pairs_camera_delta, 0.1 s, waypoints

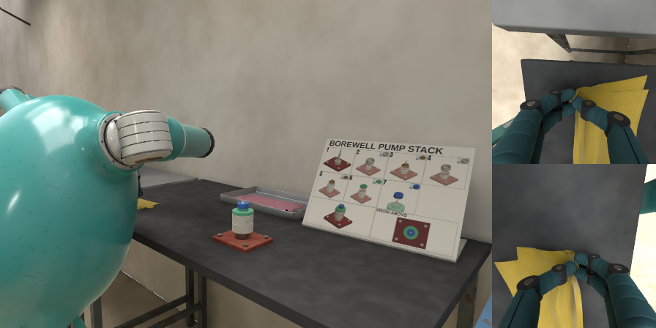R -416 148 1232, -2 99 16, -70 10 -71, 0, tips 0 -5 141, 12 8 145, -12 6 144. L -576 125 1364, -1 99 15, 69 -10 72, 0, tips 0 5 142, 12 -6 145, -12 -4 143. Base. Camera 356, 1 -99 -15

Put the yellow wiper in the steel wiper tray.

R: position x=+0 y=-18 z=-2 rotation rx=-0.1 ry=+0.5 rz=+0.0 thumb thumb_x=+0 thumb_y=+22 thumb_z=-15 index index_x=+0 index_y=-22 index_z=-11 middle middle_x=+0 middle_y=-20 middle_z=-11 | L: position x=+4 y=-17 z=+0 rotation rx=+0.0 ry=+0.5 rz=-0.1 thumb thumb_x=+0 thumb_y=-24 thumb_z=-16 index index_x=+0 index_y=+22 index_z=-12 middle middle_x=+0 middle_y=+17 middle_z=-9
